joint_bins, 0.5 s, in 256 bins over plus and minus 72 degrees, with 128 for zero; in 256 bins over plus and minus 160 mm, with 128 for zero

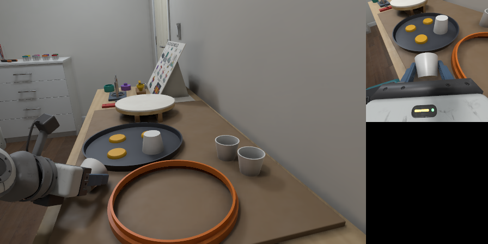R joints 29 47 106 62 67 29, 564 -72 35, 21 81 -54, 97 -25 0, 56. Torso joints 470. Camera 787 -482 316, -5 93 -36, 100 4 -3

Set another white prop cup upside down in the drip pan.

125 121 126 117 127 136 124 128
